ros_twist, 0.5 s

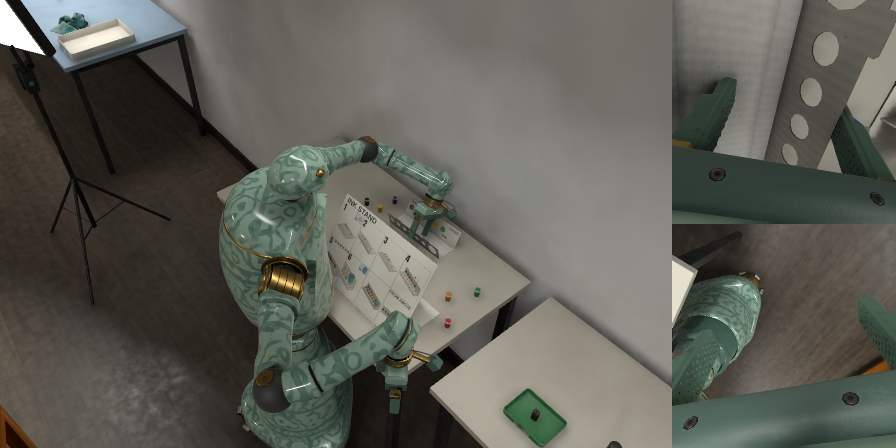R 351 -448 323, 0 0 -100, 0 -100 0, 110. L 426 347 32, -32 -34 -89, -62 -63 46, 72. Base. Camera 323 -1167 1541, -9 71 -70, 99 10 -3

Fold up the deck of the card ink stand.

right_twist: {linear: {x: 0.000, y: 0.000, z: 0.000}, angular: {x: 0.00, y: 0.00, z: 0.00}}
right_gripper: {position: 0.110}
left_twist: {linear: {x: 0.003, y: 0.004, z: 0.002}, angular: {x: -0.05, y: 0.06, z: -0.01}}
left_gripper: {position: 0.069}
cmd_vel: {linear: {x: 0.000, y: 0.000}, angular: {z: 0.000}}
